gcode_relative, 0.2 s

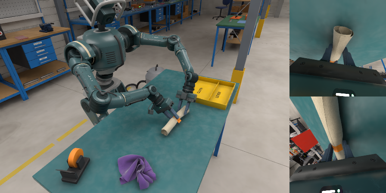R 530 -43 38, 64 17 -75, -76 4 -65, 31. L 543 39 33, -2 -49 -87, 100 -6 1, 33. Base. Camera 846 -793 693, -48 70 -53, 84 54 -5

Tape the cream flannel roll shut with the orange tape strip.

T1 G91 G1 X0.0 Y0.0 Z0.0 A0.0 B0.0 C0.0 S21.3
T2 G91 G1 X0.0 Y0.0 Z0.0 A0.0 B0.0 C0.0 S22.0
